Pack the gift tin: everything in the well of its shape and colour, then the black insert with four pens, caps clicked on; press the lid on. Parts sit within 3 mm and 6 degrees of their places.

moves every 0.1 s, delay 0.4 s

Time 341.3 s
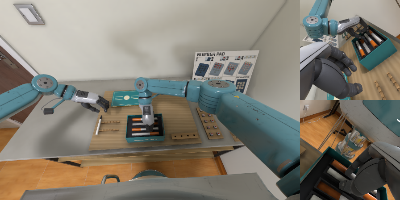C551 R504626307508599490501490401006t515532625i515562625m506543573e555563307 L441609322520598503403520486026t515474625i524433626m506433625e378561257

R500479500
R500488500
hold
R500500500
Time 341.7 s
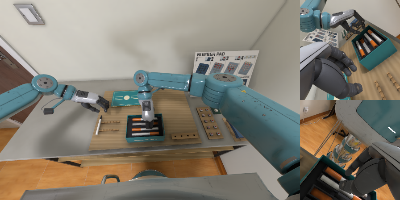C551 R504615308508599490501490400006t515532625i515562625m506544574e558557309 L441609322520598503403520486026t515474625i524433626m506433625e378561257

hold
hold
hold
R500503500e500511498 L500503500500501500500e501506500
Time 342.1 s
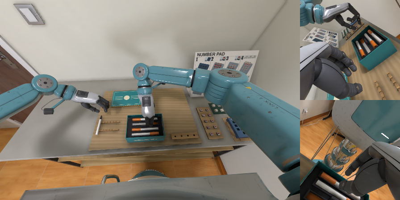C551 R504610308508599490501490401006t515532625i515562625m506544574e558556309 L441609322520598503403520486026t515474625i524433626m506433625e378561257

R500510500e499536494 L500510500e504524499
R499518500e497554491 L500519500e506540497
R500523500e495556491 L500523501e507545497
R500520500e497543496 L500520501e507542498
R500513500e499525501 L500513500e506535498
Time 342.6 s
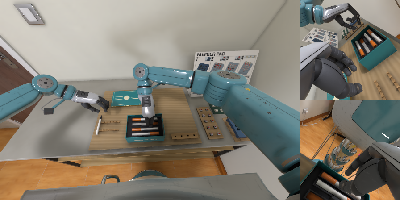C551 R503611307508599490501490401006t515532625i515562625m506544574e558561308 L441610322520598503403520487026t515474625i524433626m506433625e378563257

L500504499e506522498
Le504509499
hold
hold
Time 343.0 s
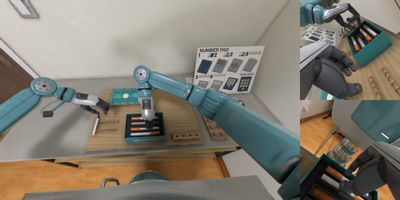C551 R504611304508599490501490401006t515532625i515562625m506544574e557571302 L442610319520598503403520487026t515474625i524433626m506433625e381573253

hold
Rt500499500i500501500
Rt500493501i500509502m500500506
Rt500479502i502523502m499504524
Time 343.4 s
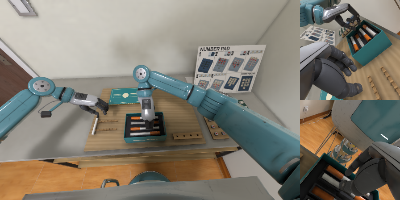C551 R504610304508599490501490401006t515532625i515562625m506544574e557571303 L442609319520598503403520487026t515474625i524433626m506433625e382574252

Rt500465501i505535501m498528545
Rt501463498i507534498m498555544
Rt501474496i506522496m501553526
Ri504510497m503538507
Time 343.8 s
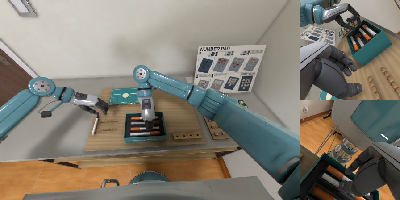C551 R504610304508599490501490401017t515525626i515571627m506543582e557571303 L442609319520598503403520487026t515474625i524433626m506433625e382574252

Rm502517500
hold
hold
Lt500504500i499494501m500504498
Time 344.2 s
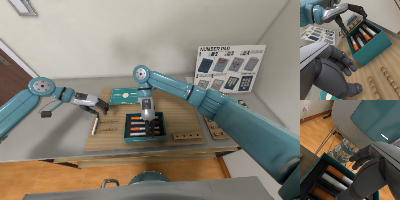C551 R504610304508599490501490401096t516489623i523604624m506598626e557571303 L442609319520598503403520487026t515474625i524433626m506433625e382574252

Lt500515502i498482502m499516486
Lt500528501i495470501m499521469
Lt500532498i495471498m499519458
Lt501525497i494479496m501509465
Lm501503483
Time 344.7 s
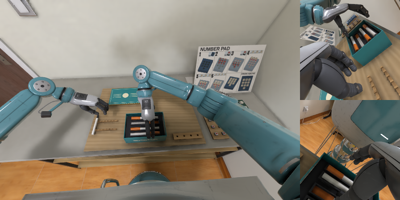C551 R504610304508599490501490401096t515488623i523606624m506606626e557571303 L442609319520598503403520487029t515476625i523429626m506435624e382574252

Li497495498m501501494
Lm500500496
Lt500501500
Rt500506501i500496501m500499499 L499500500t500494502i500502501
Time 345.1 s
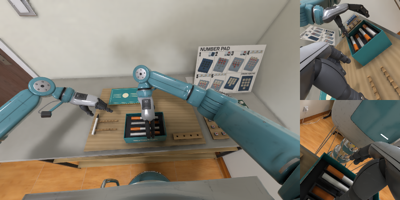C551 R504610304508599490501490401096t515488623i523606624m506606626e557571303 L442609319520598503403520487066t515509624i517397625m506457580e382574252

R500500503500503500500t500513501i500489501m500493499e503496502 L493500495500500503500t500487502i500507502
R500500508500507500500t500517501i500484501m500489499e506491504 L484501488499502506500t500484501i500511501
R500500513501512500500t500514500i501487500m500488500e509489505 L477509482499503509500t500488500i500512501
R499500516501516501500t499513500i501488500m500487500e511488506 L474518480499504512500t500491499i500508499
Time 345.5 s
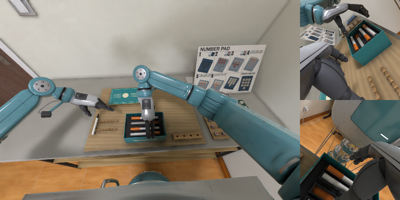C551 R504610304508599490501490401096t515488623i523605624m506606626e557571303 L442609319520598503403520487072t515512623i515394624m506457575e382574252

R499500517501518501500t499514500i500488500m500487500e513486506 L478522483499504511500t500489500i500509500
R499500518501519501500t500514500i500487500m500488500e512488505 L486520489499503508500t500486500i500511500
R499500519501519500500t500512500i500488500m500488500e511494502 L493513495t500487500i500512500
R499500519501519500500t500509500i500488500m500488500e509498501 Lt500490500i500511500
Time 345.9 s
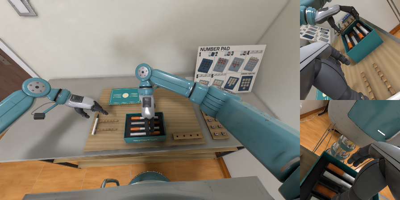C551 R503610308507599490489491401071t516505624i524589625m506594625e561567305 L434612313510600501401510489049t516496625i515408626m506457574e378570247

R499500519501519501500t500507500i500495500m500488500 Lt500492500i500512500
R499500518501519501500t500501500i500495500m500494500 Lt500492500i500512500
R499500518501519501500t500502500m500496500 Lt500498500i500506500
R499500518501519500500t501500500i500498500m501500500 Lt500497499i500506499m500499499
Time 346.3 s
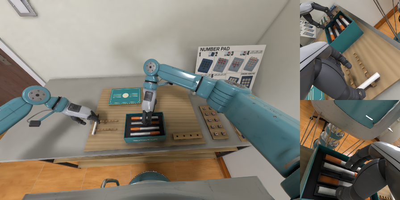C551 R503610316504599490462492408041t515520624i524574625m506579625e565563306 L428619309500600500400500493028t515482624i515420626m506457574e377570245

R499500519501519500500t501505499i499497499m500498499 Lt500499500i500504500m500499500
R499500519501519500500t500502500i500499500m500498500 Lt500497500
R499500518501518500500t500503500i500498500 Lt500497500m500500501
R499500518501518500500t499498501i500501501m500501501 Li500504499
